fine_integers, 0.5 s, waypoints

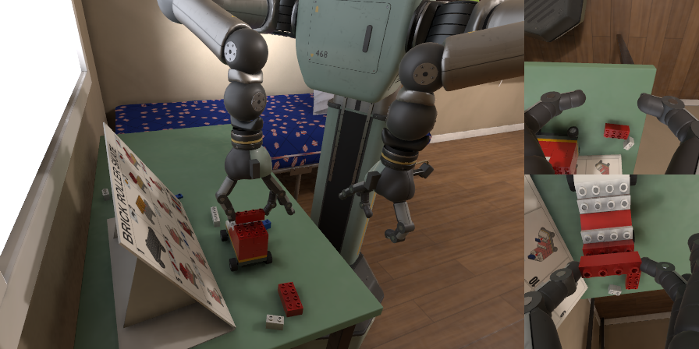R 518 27 133, 4 12 -99, -83 56 4, 57, tips 0 -39 145, 23 82 144, 0 35 146, -23 83 143. L 380 253 131, -1 0 -100, 55 84 0, 50, tips 0 35 130, 23 -102 129, 0 -33 132, -23 -102 129. Base. Camera 928 355 530, -70 -51 -50, -62 79 5
51802,2706,13301,-14283,26937,1339,5679,0,-3930,14454,2303,8166,14384,0,3520,14622,-2303,8280,14332,37963,25264,13140,-8994,-30011,-5,4951,0,3453,13028,2303,-10245,12901,0,-3268,13185,-2303,-10232,12901,0,0,0

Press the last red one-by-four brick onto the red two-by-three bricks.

51845,2572,12928,-14287,26940,1339,4180,0,-1229,13849,2303,8130,14403,0,-279,13321,-2303,8244,14351,37968,25260,13142,-8992,-30007,-21,4919,0,3465,13021,2303,-10188,12962,0,-3267,13194,-2303,-10241,12892,5,-4,-1
